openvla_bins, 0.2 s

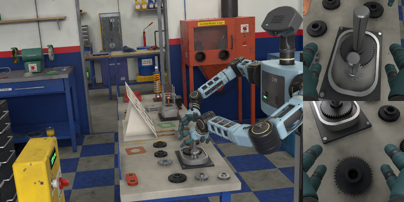R 208 161 1992, -20 81 -55, -95 -2 32, 93, tips 19 -54 131, 19 55 131, -19 54 131, -19 -54 131. L 199 183 1751, -16 46 88, 96 -12 24, 108, tips 19 62 132, 19 -62 132, -19 -63 131, -19 62 131. Base. Camera 1517, -7 -97 -24

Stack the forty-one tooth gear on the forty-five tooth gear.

128 128 128 128 128 128 211 128 128 128 128 128 128 128 128 128 128 128 128 125 93 120 128 128 128 252 128 128 128 128 128 128 128 129 128 128 128 128 128 128 128
